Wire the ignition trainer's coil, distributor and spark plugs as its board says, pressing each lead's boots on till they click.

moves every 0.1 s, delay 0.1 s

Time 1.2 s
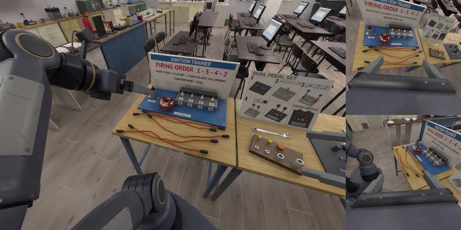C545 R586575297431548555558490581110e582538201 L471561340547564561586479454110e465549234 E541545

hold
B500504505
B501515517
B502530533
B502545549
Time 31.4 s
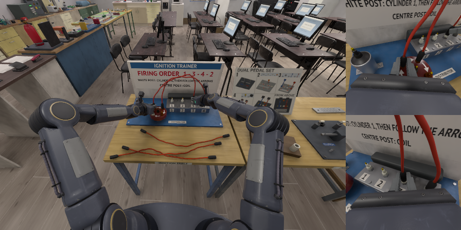C545 R535643437462551577589500545016e578581324 L468644418535550579591500459016e418569316 E505545

L501497499500500500500
hold
hold
R500497499501500501510 L501498499501500500510
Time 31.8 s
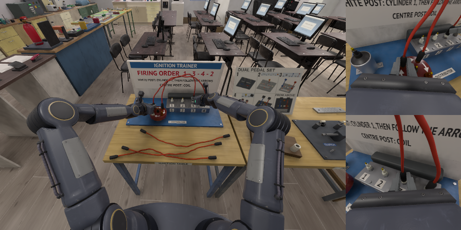C546 R535643436462552576589500545016e577579323 L468644417535550579591500459016e418568314 E505545

R500499499 L501499499
hold
R501502498 L501500499
R501502497 L500500497
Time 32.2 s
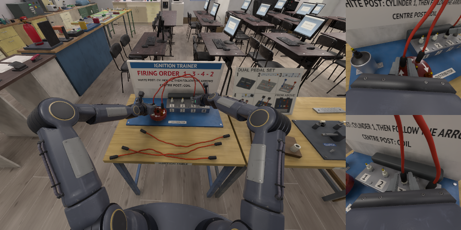C546 R535643437461551577589501545026e578580323 L469644417535550579591500459026e418568314 E505545

R502500494500499499500 L497500495
R506493485499498497500 L495495490
R511487476498496495500 L493492485
R513486472496493491500 L493490483
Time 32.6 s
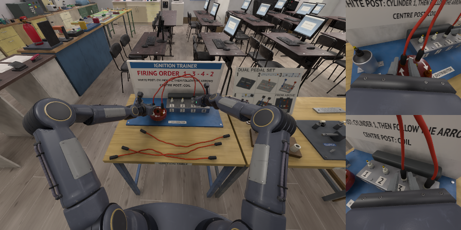C546 R537641433461553576589499546026e580578321 L467643414535550579591500459026e417568312 E505545

R514489473494491487500e495476485 L493491485
R512492474492490485500e491478487 L495491486
R514495475492490485509 L494492486499501501508
R514497475493490485500 L494493485498505506500
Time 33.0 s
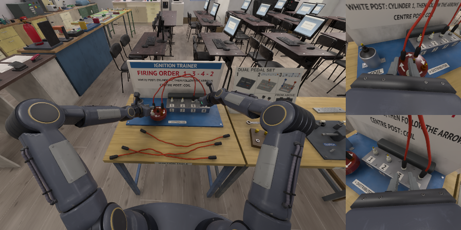C546 R542637422463565566581487558026e579567314 L465640408535550579591500459026e414564307 E505545

R513499477494491487500 L496495486496510512500
R513499479494491488500 L496496486496512515500
R513499480495491488500 L496497486495512516500
R513500480495491488500 L496498485495512516500
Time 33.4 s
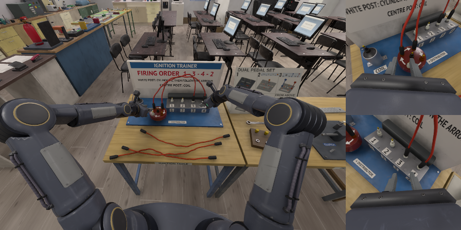C546 R548637414468577556569479569035e578561310 L463638403536560572584512447034e414560302 E505545

R514501479494492488500 L496498485495512516500
R514501479494492488500 L496500484495512515500
R513501480494492489500 L497500485496511515500
R514501480495492489500 L498501485496512515500
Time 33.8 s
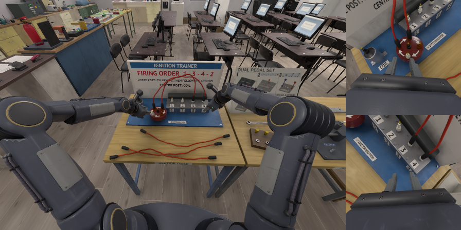C546 R554637406476585547556473578035e576557307 L461638397533572561570524433034e416555299 E505545

R515502479495491488500 L497501484495512516500
R514502480494491488500 L496502484495512515500
R514501481494492488500 L497502485495511515500
R514502480494492488500 L497503485495512516500e506497501
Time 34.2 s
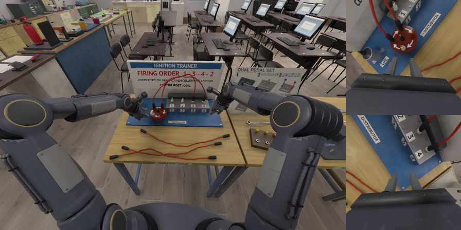C546 R560638398486592538541471586035e575554304 L460639391526583550551533420034e420552297 E505545

R514502480495492488500 L498503485496512516500e506498502
R515502480495492488500 L497505485496512516500
R514502480495492488500 L498506486495511515500
R515503480494492488500 L497508487495512515500
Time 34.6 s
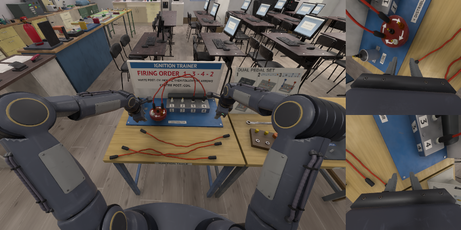C546 R566639391498595530526471592035e573552301 L459641385514590541529536411034e422551297 E505545

R515503481494492488500 L497509488495512515500
R515504481494491488500 L497511489495512516500
R514505480494491488500 L497511491495511516500
R514506481495492488500 L497512494496511516500
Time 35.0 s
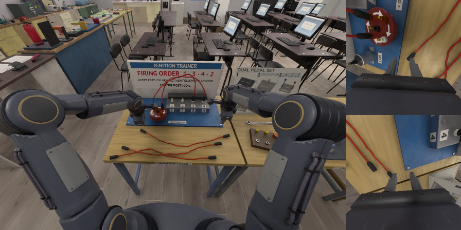C546 R572641383511597523509476597035e571550299 L458645381499595532506532406034e426551300 E505545

R514506482495492489500 L497511496496512515500
R514509483495492488500 L497513496495512516500
R513511485494492488500 L497512497495512516500
R509515488494492488500 L497512498495512515500
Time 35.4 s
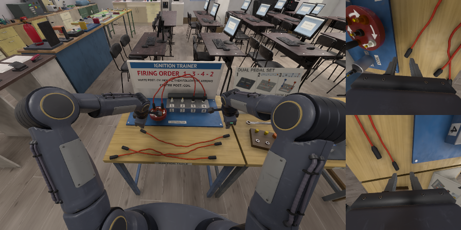C546 R578644376525595519494482598035e569548298 L457650379483595527483524404034e431552305 E505545

R507517491495492488500 L497511498496512515500
R505519494495492488500 L497512499496511515500
R504519496495492488500 L498512499496511516500
R503520498494491489500 L497512499495512516500e514511516
